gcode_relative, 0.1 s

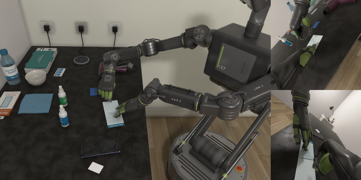R 536 -360 50, 16 16 -97, 70 68 23, 0, tips 15 37 109, 20 48 108, 7 45 63, -10 43 56, -22 42 51. L 486 -223 19, -9 8 -99, -49 87 11, 17, tips 55 -104 74, 27 -143 97, 4 -129 122, -19 -131 110, -40 -122 85. Camera 1026 374 811, -53 -59 -61, -76 65 3

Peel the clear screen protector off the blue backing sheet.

T1 G91 G1 X0.0 Y0.3 Z0.3 A0.0 B0.0 C0.0 S0.3
T2 G91 G1 X-14.9 Y-2.1 Z3.8 A0.4 B-0.1 C3.5 S15.5
T2 M100 (middle) 0.7 -2.7 -0.5
T2 M100 (ring) 0.0 -1.8 -1.9
